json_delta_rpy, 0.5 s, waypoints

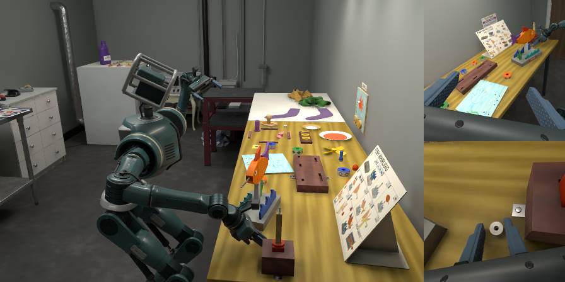R 538 -464 17, 67 22 -70, 32 -95 0, 31. L 253 327 341, 69 -67 -27, -71 -55 -44, 110. Base. Camera 543 -1501 709, -15 94 -32, 99 15 -3

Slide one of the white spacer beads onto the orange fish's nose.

{"right": {"position": {"x": -0.1, "y": 0.0, "z": 2.0}, "rotation": {"roll": 0.0, "pitch": -0.1, "yaw": 0.0}, "grip": 0.00}, "left": {"position": {"x": 0.0, "y": 0.1, "z": 0.0}}, "base": {"forward": 0.2, "left": -0.1, "turn_left": 0.0}}
